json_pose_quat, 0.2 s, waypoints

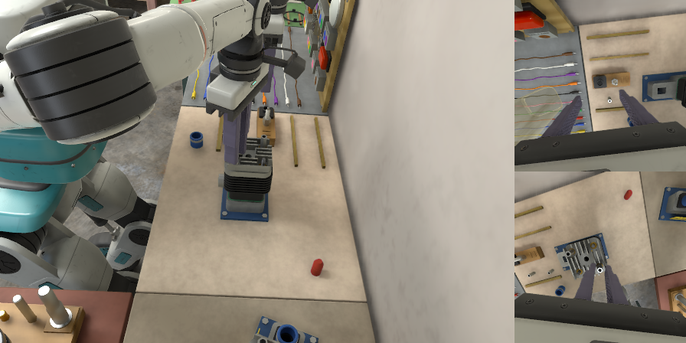R 405 -93 167, 0 0 -100, -40 -91 0, 22. L 459 218 141, 0 0 -100, 6 -100 0, 86. Base. Camera 417 -621 644, 4 71 -70, 100 2 8
{"right": {"position": [0.405, -0.093, 0.167], "rotation": [0.002, 0.978, -0.207, 0.000], "gripper": 0.022}, "left": {"position": [0.459, 0.218, 0.141], "rotation": [0.002, -1.000, -0.032, -0.001], "gripper": 0.086}, "base": [0.000, 0.000, 0.000]}

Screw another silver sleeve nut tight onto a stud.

{"right": {"position": [0.401, -0.108, 0.187], "rotation": [0.002, 0.985, -0.174, 0.000]}, "left": {"position": [0.451, 0.205, 0.146], "rotation": [0.002, -0.989, -0.151, -0.001]}}
